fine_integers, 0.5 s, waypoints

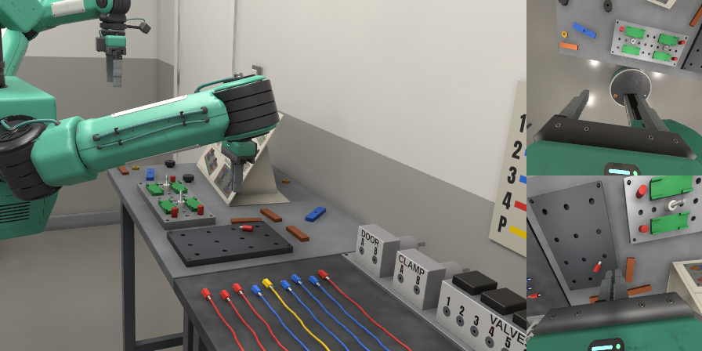R 572 -170 119, 0 0 -100, 21 98 0, 5. L 413 219 335, -1 0 -100, -19 -98 0, 92. Base. Camera -164 -1265 549, 57 77 -29, 81 -58 6
57166,-17041,11913,-3237,-31243,-15,479,41273,21902,33465,31230,-3073,-118,9209,0,0,0

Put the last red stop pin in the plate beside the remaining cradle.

57181,-17089,11881,-3142,-31242,-27,4479,41262,21839,33473,31261,-3233,37,9209,3,-1,6
